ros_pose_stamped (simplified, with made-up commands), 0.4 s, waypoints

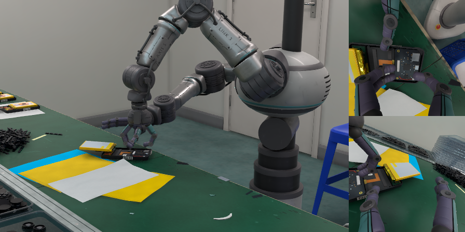R 371 270 786, 42 88 -24, 87 -30 40, 83, tips 0 -49 96, 8 49 97, -8 49 97. L 287 312 776, -1 0 -100, -97 -25 1, 25, tips 0 14 86, 8 -21 89, -8 -22 89. Camera -249 1471 1183, 35 -90 -25, -93 -36 1
right_pose: {position: {x: 0.3709, y: 0.2695, z: 0.7858}, orientation: {x: -0.563, y: -0.552, z: -0.577, w: 0.212}}
right_gripper: {position: 0.0832}
right_thumb: {thumb_x: 0.0000, thumb_y: -0.0495, thumb_z: 0.0960}
right_index: {index_x: 0.0076, index_y: 0.0490, index_z: 0.0968}
right_middle: {middle_x: -0.0076, middle_y: 0.0490, middle_z: 0.0968}
left_pose: {position: {x: 0.2875, y: 0.3119, z: 0.7760}, orientation: {x: 0.791, y: -0.612, z: -0.002, w: 0.001}}
left_gripper: {position: 0.0246}
left_thumb: {thumb_x: 0.0000, thumb_y: 0.0144, thumb_z: 0.0857}
left_index: {index_x: 0.0076, index_y: -0.0215, index_z: 0.0895}
left_middle: {middle_x: -0.0076, middle_y: -0.0215, middle_z: 0.0892}

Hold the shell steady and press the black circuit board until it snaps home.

right_pose: {position: {x: 0.3711, y: 0.2696, z: 0.7844}, orientation: {x: -0.561, y: -0.555, z: -0.579, w: 0.208}}
right_thumb: {thumb_x: 0.0000, thumb_y: -0.0524, thumb_z: 0.0950}
right_index: {index_x: 0.0076, index_y: 0.0490, index_z: 0.0969}
right_middle: {middle_x: -0.0076, middle_y: 0.0490, middle_z: 0.0969}
left_pose: {position: {x: 0.2877, y: 0.3121, z: 0.7759}, orientation: {x: 0.791, y: -0.612, z: -0.003, w: 0.002}}
left_gripper: {position: 0.0127}
left_thumb: {thumb_x: 0.0000, thumb_y: 0.0060, thumb_z: 0.0876}
left_index: {index_x: 0.0076, index_y: -0.0177, index_z: 0.0911}
left_middle: {middle_x: -0.0076, middle_y: -0.0178, middle_z: 0.0908}
